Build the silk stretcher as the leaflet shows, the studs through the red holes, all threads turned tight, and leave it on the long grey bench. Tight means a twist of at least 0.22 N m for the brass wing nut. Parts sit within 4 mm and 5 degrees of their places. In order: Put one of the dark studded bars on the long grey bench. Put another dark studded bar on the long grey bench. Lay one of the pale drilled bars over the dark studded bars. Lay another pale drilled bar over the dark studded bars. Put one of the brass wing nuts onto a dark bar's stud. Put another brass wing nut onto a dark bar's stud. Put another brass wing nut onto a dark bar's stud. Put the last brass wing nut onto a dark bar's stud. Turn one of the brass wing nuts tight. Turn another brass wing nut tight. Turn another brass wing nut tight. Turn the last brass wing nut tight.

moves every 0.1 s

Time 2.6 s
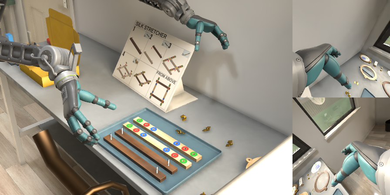C531 R472628438582555485471518406096t515488623i521606624m504606625r487607622e364601519 L560624557518569430402505480096t515512623i521394624m504394625r487393622e472584658

R500491500t500505501i500495501m500494500r500494500
R499483499500498501500t500512501i500488501m500488500r500488500
R494484497500493504500t500512501i500486501m500488500r500488500
R488490494500487509500t500512500i500489500m500488500r500488500
R484496493499480513500t500512500i500489500m500488500r500488500
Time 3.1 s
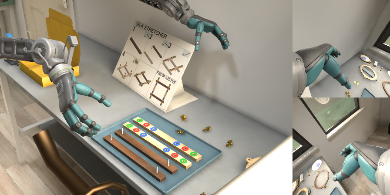C531 R469623437580560493479517404075t515502624i521590626m504592625r488592622e357596509 L560624557518569430402505480096t515512623i521394624m504394625r487393622e472584658

R482501492497474516500t500512500i500489500m500488500r500488500e461444434
R483505494496471516500t500512500i500489500m500488500r500488500e467434433
R486507497494470516500t500511500i500489500m500488500r500489500e480432439
R490510502493470515500t500508500i500495500m500495500r500495500
R493511505492470514500t500502500i500496500m500496500r500496500
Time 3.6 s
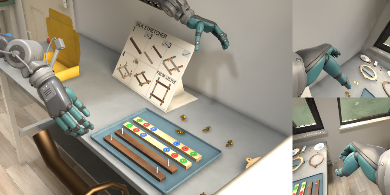C531 R461626436558579520522509403042t515518624i521575626m504575625r488575622e344564478 L560624557518569430402505480096t515512623i521394624m504394625r487393622e472583658

R496513507490470513500t500499500m500499500
R498516509488470512500t500504499i500495499m500497499
R502519514487469511500t500502500i500499500m500499500
R505520518487469510500t500505500i500498500m500498500
R509522522486469509500t500500501i500502500m500500501
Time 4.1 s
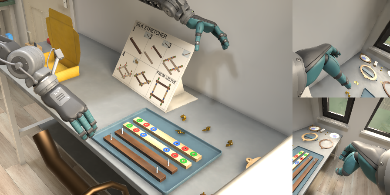C531 R459635442524594526569502428035t515522624i521571625m504572625r488573622e349556466 L560624556518569430402505480096t515512623i521394624m504394625r487393622e472583657

R511525525484469508500t500499500
R515527529482469506500m500501500
R517529531482470504500
R520531533481470503500
R522533536481470501500
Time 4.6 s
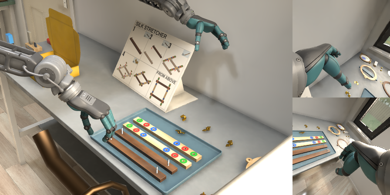C531 R466651457504600499598496482036t515521624i521572625m504572625r488573622e357571468 L560624556518569430402505480096t515512623i521394624m504394625r487393622e472583657

R525535540481470499500
R527537542481471497500
R530540545481471495500
R533542547482471493500
R535543549484471492500
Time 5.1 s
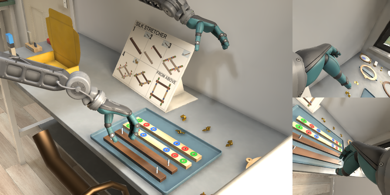C531 R482671479519594470592494538037t515521624i521572625m504573625r488573622e371589475 L560624557518569430402505480096t515512623i521394624m504394625r487393622e472583657

R535542548486473492500
R529538538490479493500
R521532527494485494500
R510522513497492497500
R503514505
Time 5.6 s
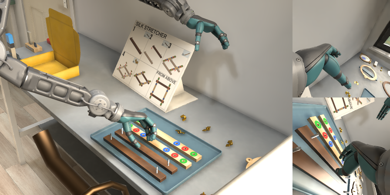C531 R496688496540585465574493567037t515521624i521572625m504573625r488573622e387599480 L561624556518569430402505480096t515512623i521394624m504394625r487393622e472583657

R500507500
hold
hold
hold
hold
Re497503505
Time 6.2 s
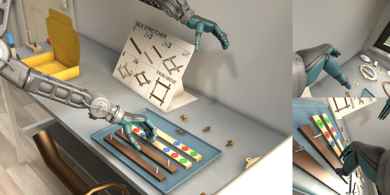C531 R497691496540585465573493568037t515521624i521572625m504573625r488573622e388599480 L560624557518569430402505480096t515512623i521394624m504394625r487393622e472583657

Re495505510
Re495506512
Re495505513
Re495506515
Re495506517
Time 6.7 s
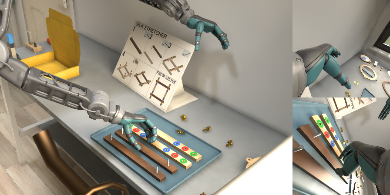C531 R497691496540585465573493568037t515521624i521572625m504573625r488573622e386602486 L560624556518569430402505480096t515512623i521394624m504394625r487393622e472583658

Re495507519
Re495508522
Re495508525
Re497508528
Re498508532
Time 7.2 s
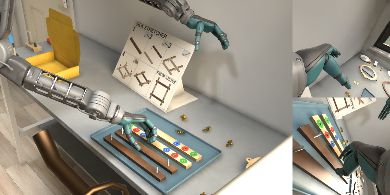C531 R497691496540585465573493568037t515521624i521572625m504573625r488573622e384606498 L560624556518569430402505480096t515512623i521394624m504394625r487393622e472583657

Re500508535
Re502507534
hold
hold
hold
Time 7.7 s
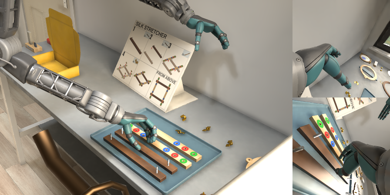C531 R497691496540585465573493568037t515521624i521572625m504573625r488573622e384609510 L560624556518569430402505480096t515512623i521394624m504394625r487393622e472584657

hold
hold
R499503501
R498506502
R498508502
